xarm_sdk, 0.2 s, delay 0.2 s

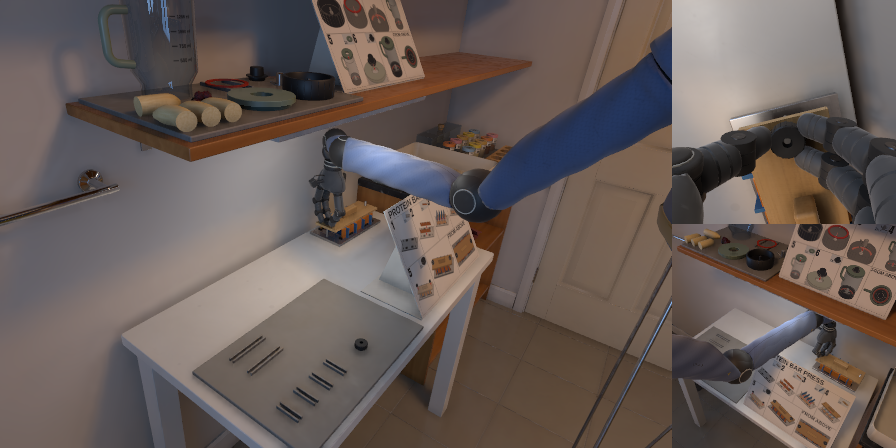R 833 -706 81, 2 0 -100, 79 -61 2, 19, tips 0 -21 176, 15 20 178, -15 20 178. Base. Camera 443 531 732, 25 -85 -46, -95 -31 6
arm.set_servo_cartesian([832.7, -705.9, 81.4, 179.0, -0.6, 52.6])
arm.set_gripper_position(103)
arm.move_thumb(0.0, -20.8, 176.1)
arm.move_index(15.2, 20.1, 177.7)
arm.move_middle(-15.2, 20.2, 178.0)
base.move(0.0, 0.0, 0.0)

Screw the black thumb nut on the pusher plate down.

arm.set_servo_cartesian([835.3, -704.6, 80.8, 179.4, -0.7, -1.2])
arm.set_gripper_position(20)
arm.move_thumb(0.0, -8.6, 171.6)
arm.move_index(15.2, 12.2, 174.9)
arm.move_middle(-15.2, 10.5, 174.9)
